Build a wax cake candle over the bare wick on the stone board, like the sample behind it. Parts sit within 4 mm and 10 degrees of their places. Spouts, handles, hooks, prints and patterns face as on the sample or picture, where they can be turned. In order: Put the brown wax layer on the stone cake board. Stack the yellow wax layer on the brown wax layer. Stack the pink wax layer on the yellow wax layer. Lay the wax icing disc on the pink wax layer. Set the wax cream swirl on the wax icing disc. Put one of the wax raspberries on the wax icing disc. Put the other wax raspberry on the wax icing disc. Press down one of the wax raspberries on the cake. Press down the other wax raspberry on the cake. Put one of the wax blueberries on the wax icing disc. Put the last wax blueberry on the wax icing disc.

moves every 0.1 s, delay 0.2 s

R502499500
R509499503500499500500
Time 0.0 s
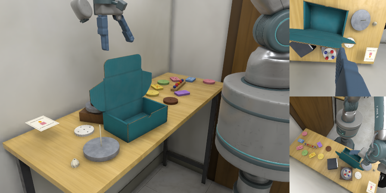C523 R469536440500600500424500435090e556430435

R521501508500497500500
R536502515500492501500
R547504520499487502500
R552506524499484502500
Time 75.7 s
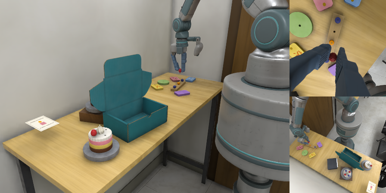C523 R554583556508600500589493455016e577446497

R483476450499501500500
R483480449
R482483447
R482485447
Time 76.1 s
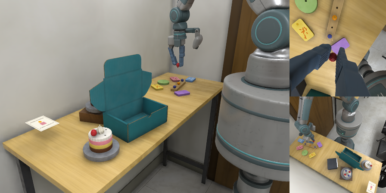C523 R547573536508600500589493454016e576435482

R481488447
R481490447499500500500
R480491446
R481492446
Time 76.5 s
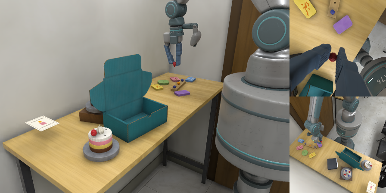C523 R540567515508600500589493454016e575428468

R481493446
R480494446
R480495446
R480495446
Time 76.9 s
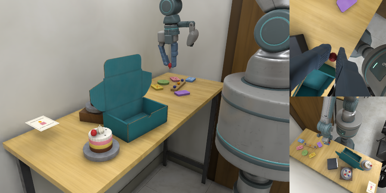C523 R531564493508600500589493454016e574425456

R480496446
R480497446
R480498447
R479498447
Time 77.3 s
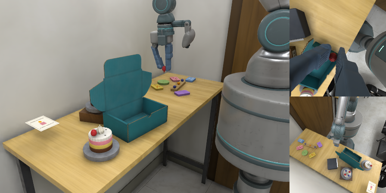C523 R523563470508600500589493454016e572423446

R477499447
R477500447
R475502448498500500500
R474503449
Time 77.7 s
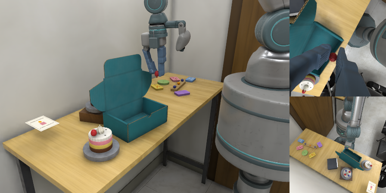C523 R514562449508600500589493454016e568424438

R472506451
R471508452
R468512455
R464516459
